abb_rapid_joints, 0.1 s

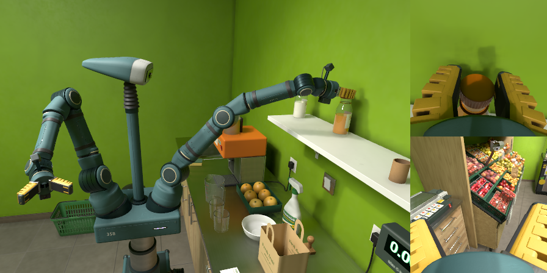R joints 20 -21 -2 145 108 45 30, 428 -238 1363, 90 42 -7, 43 -90 8, 87. L joints 56 15 0 37 124 -41 42, 269 861 1622, 0 98 -18, 100 0 1, 40. Torso joints 224. Camera 1217 90 1808, -92 19 -33, 19 98 1
T_ROB_R: MoveAbsJ [19.7,-20.5,-1.9,144.9,108.0,45.1,29.7], vmax, fine, tool0;
T_ROB_R: g_MoveTo 87.0;
T_ROB_L: MoveAbsJ [55.8,15.2,-0.2,36.9,123.6,-41.5,42.2], vmax, fine, tool0;
T_ROB_L: g_MoveTo 39.8;
Set_torso [224.4];

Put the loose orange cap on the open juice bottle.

T_ROB_L: MoveAbsJ [55.6,14.2,-0.8,39.8,122.4,-40.3,44.3], vmax, fine, tool0;
T_ROB_L: g_MoveTo 3.7;
